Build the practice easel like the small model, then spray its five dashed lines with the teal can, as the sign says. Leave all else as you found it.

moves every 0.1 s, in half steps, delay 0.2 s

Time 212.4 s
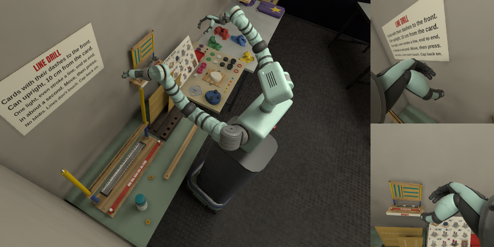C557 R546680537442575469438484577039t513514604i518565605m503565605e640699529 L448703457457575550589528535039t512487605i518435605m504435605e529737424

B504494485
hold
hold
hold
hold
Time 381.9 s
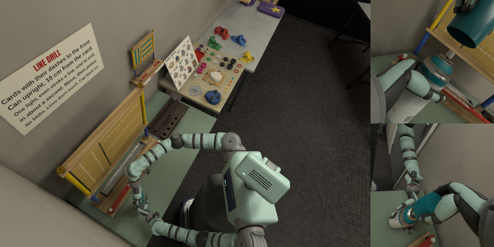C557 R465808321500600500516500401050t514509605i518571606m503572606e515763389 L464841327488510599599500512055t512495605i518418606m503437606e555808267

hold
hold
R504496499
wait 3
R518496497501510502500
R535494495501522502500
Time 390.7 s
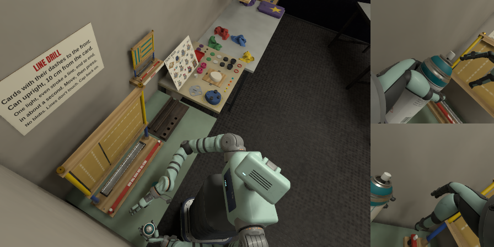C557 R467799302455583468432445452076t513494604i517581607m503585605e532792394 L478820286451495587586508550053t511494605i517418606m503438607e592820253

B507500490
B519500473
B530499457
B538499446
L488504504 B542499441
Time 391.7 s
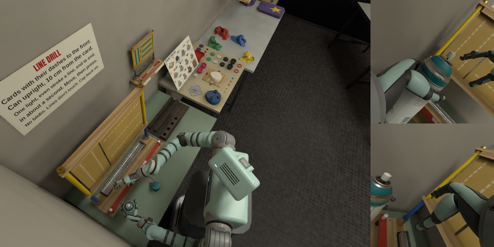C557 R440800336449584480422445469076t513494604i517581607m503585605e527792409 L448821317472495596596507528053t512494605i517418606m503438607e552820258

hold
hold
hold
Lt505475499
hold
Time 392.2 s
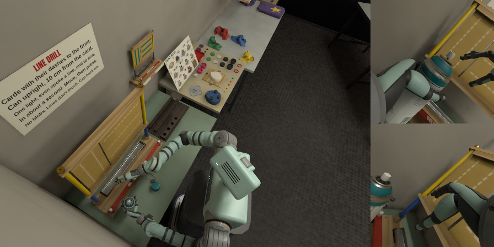C557 R442799339448583481422444471076t513494604i517581607m503585605e528792410 L449820320475495597596508526053t512494605i517418606m503438607e550820259

hold
hold
hold
R502500499e501508494 L502498499
R500512500e514542475 L500510500e504514519
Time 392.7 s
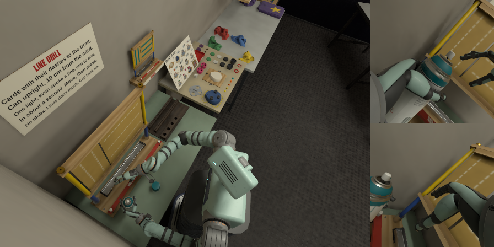C557 R441799339448583481422445471076t513494604i517581607m503585605e528792410 L448820320474495597596508526053t513494605i517418606m503438607e549820259

R500526500e525576456 L501526502t502475499i500511502e507530531
R501534502e525588448 L501532502e506540523
R504528502e520576452 L503526500e502536513
Re518552456 L503510500e501522509
hold
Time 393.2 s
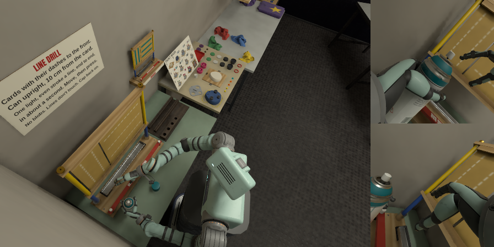C557 R441805339449584481422445471076t513494604i517581607m503585605e532806403 L448826320474495597596508526054t512494605i517418606m503438607e551825264

Re505506487
hold
hold
R500496497t500501500m500499500 L497494502
R490478482497500507500t500507500i500500499m500493500e479484505 L478486510497500495500e463496465
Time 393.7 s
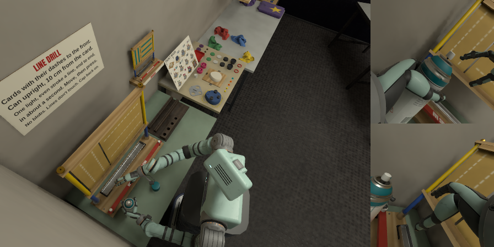C557 R441806339448583481422445471076t513494604i517581607m503585605e535813396 L448828320475495597596508526054t512495605i517418606m503438607e551828265

R479456466495498513500t500513500i500495499m500488500e461468510 L459476521490500490500e427490431
R472444456494498516500t500513500m500487500e451458507 L447468525489500488500e420486459
R470440453493498517500t500512500i501496498m500488500e448454502 L438462526490500490500e438490526
R468456461493498517500t500505500i501495499m500495500e456458499 L441476527490498490500e447492547
R467486477495498513500t500506500i500491499m500495500e471472493 L449496528491498491500e444486525
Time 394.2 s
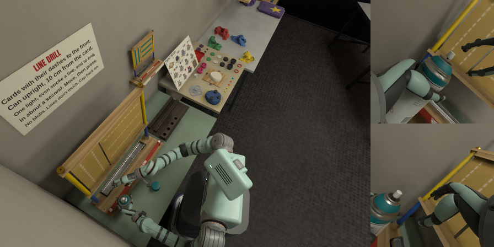C557 R436799332442578478427438472058t513504604i517576607m503575605e527807397 L439824324475501597597503525054t512494605i517418606m503438607e539826257

R470508492497498510500i500499500m500499500e487488492 L458506524e445484505
R480522502t500515498i500494500m500495499e497500495 L468512517e452484497
R491520504t500501500m500498500e502504499 L480510509e469490497
Rt500507499i500492499m500497499 Le487494502
R504498502t500494501i500498500m500500501
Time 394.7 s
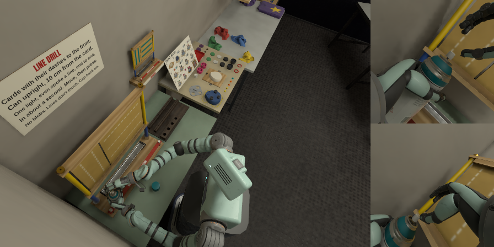C557 R427797327435571474434430474042t513514604i518571605m503567605e521801396 L426824331475507596597499525054t512494605i517418606m503438607e525822261

R504496502
hold
Rt505500501i500504500m500501500
Rt527515498i501520498m500512502
Rt542535487i503537490m500535499
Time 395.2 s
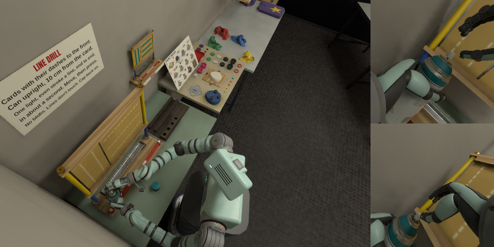C557 R427798327434571474434430474039t513514605i518566605m503566605e521801396 L425824331474507596597499526054t512494605i517418606m503438607e523822261

Rt541552472i504543483m500552488 L503496500
Rt517558461i503533482m501547483
Rt493547467m501527485
Rt488526481i501508493
Rt494508493i499501499m500505495
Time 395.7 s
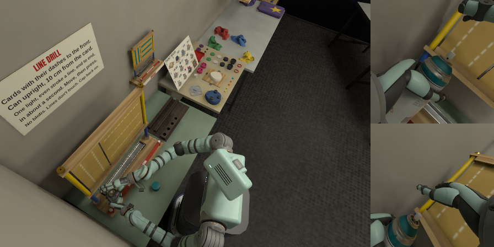C557 R426798327435571474434430474040t562559583i521609592m503614599e521801396 L424825331474507596597499526054t512494605i517418606m503438607e523822261

Rt497495504i494481514m499484509
Rt493482510i492453522m499439511
Rt483470510i494432517m501416484
Rt474462501i498443507m502432465
Rt476469495i500466499m502467461
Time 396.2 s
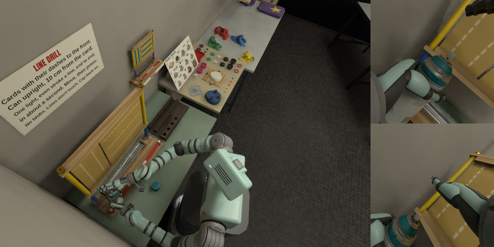C557 R426798327435571474434430474011t549579569i517600599m503605601e521801396 L424825331474507596597499526054t512494605i517418606m503438607e523822261

Rt483479494
Rt492491497m500498492
Rt497497499
R503490500t499498499i500497499
R503480500t499499499i500497499
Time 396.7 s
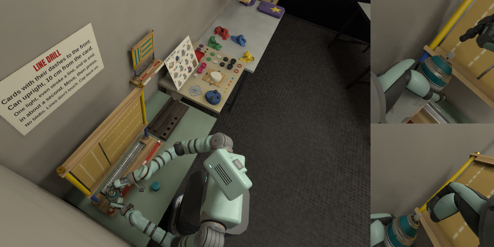C557 R426798327435571474434430474000t520540569i514545606m505537564e521801396 L424825331474507596597499526054t512494605i517418606m503438607e523822261

R503474500t498498499i500497499
R503474500
R503480500
hold
hold
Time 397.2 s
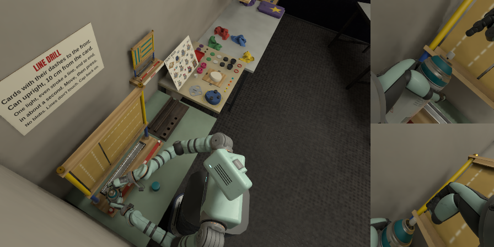C557 R426794327435571474434430474000t518537568i514541605m505536563e520800396 L424825331474507596597499526054t512494605i517418606m503438607e523822261

hold
hold
hold
R504496502
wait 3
Rt500500502i500503501
Rt499498516i499516503m500501511
Rt497482533i500530503m499511528
Rt495462534i501538500m499536540
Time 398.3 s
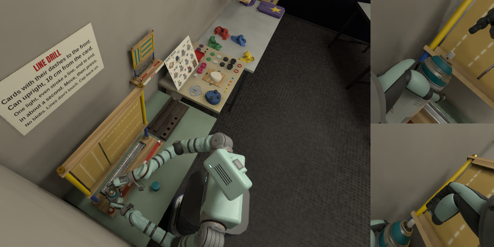C557 R426793327435571474434430474000t518537568i514541605m505536563e519799396 L424825331474507596597499526054t512494605i517418606m503438607e523822261

Rt496458522i503534497m499546532
Rt497466506i504523496m500542516
Rt499482499m500525503
Rm500512500
Rt500496499
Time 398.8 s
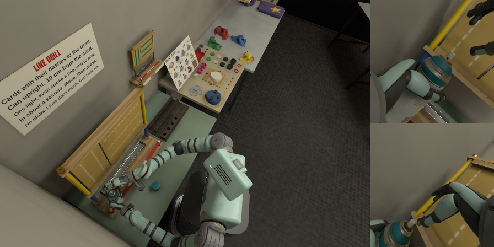C557 R426793327435571474434430474070t513498605i516585605m504577606e519799396 L424825331474507596597499526054t512494605i517418606m503438607e523822261

hold
Rt506503501i500503499m500502500
Rt530521501i501510496m500508498
Rt548547490i503522487m500520495
Rt545569473i504527480m500531487
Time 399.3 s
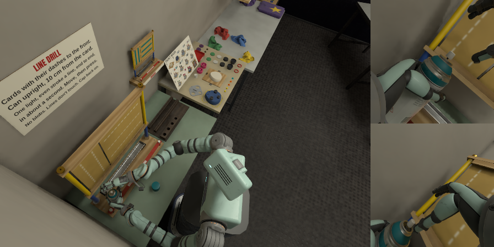C557 R426793327435571474434430474080t515491604i518590604m504590606e519799396 L424825331474507596597499526054t512494605i517418606m503438607e523822261

Rt515577460i504521483m500528486
Rt491559466i502511490m500520485
Rt482535479i501505495m500508493
Rt488513492i499502498m500501499
Rt494497503i494482513m500477514
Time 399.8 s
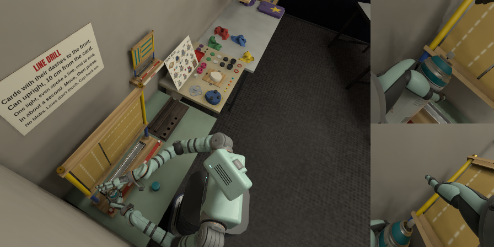C557 R426793327435571474434430474030t558578567i522616587m503625590e519799396 L424825331474507596597499526054t512494605i517418606m503438607e523822261

Rt493482510i492452523m500438514
Rt485470511i494431518m501417484
Rt475462503i497443508m502433462
Rt475467495m502467460
Ri501482496
